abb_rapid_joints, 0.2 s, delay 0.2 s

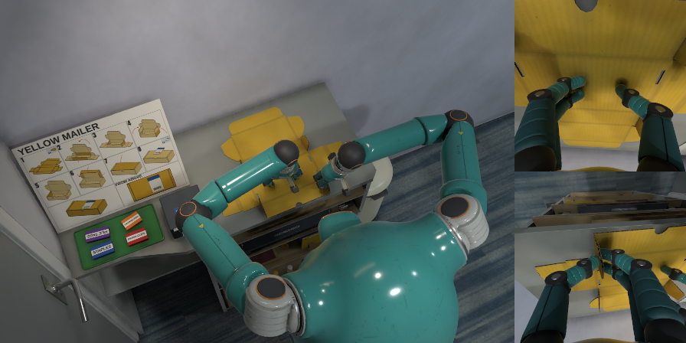R joints 69 52 -65 129 61 -86 -1, 375 -96 890, 25 11 -96, -2 99 11, 0, tips 0 -8 144, 12 5 145, -12 6 146. L joints 75 33 -66 102 63 -90 -10, 442 22 871, 18 -3 -98, 1 100 -3, 43, tips 0 31 145, 12 -29 146, -12 -31 146. Torso joints 481. Base. Camera -247 338 2332, 45 -16 -88, -39 -92 -4
T_ROB_R: MoveAbsJ [68.6,51.7,-65.1,129.0,61.0,-86.4,-1.0], vmax, fine, tool0;
T_ROB_R: g_MoveTo 0.0;
T_ROB_R: Set_thumb [0.0,-8.2,144.2];
T_ROB_R: Set_index [11.5,5.1,145.5];
T_ROB_R: Set_middle [-11.5,6.3,145.7];
T_ROB_L: MoveAbsJ [75.0,32.8,-66.3,101.9,63.5,-90.3,-9.7], vmax, fine, tool0;
T_ROB_L: g_MoveTo 43.2;
T_ROB_L: Set_thumb [0.0,30.6,145.5];
T_ROB_L: Set_index [11.5,-28.6,146.2];
T_ROB_L: Set_middle [-11.5,-30.7,146.4];
Set_torso [480.7];
Set_base [0.0,0.0,0.0];

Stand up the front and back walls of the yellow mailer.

T_ROB_R: MoveAbsJ [71.7,49.4,-61.6,112.7,82.1,-87.8,-13.7], vmax, fine, tool0;
T_ROB_R: Set_thumb [0.0,19.0,126.4];
T_ROB_R: Set_index [11.5,-15.6,134.2];
T_ROB_R: Set_middle [-11.5,-15.5,133.5];
T_ROB_L: MoveAbsJ [74.8,32.0,-67.7,100.9,62.2,-90.3,-9.4], vmax, fine, tool0;
T_ROB_L: g_MoveTo 54.3;
T_ROB_L: Set_thumb [0.0,32.6,145.5];
T_ROB_L: Set_index [11.5,-46.7,150.2];
T_ROB_L: Set_middle [-11.5,-30.9,146.4];
Set_torso [479.8];
Set_base [0.1,0.0,0.0];
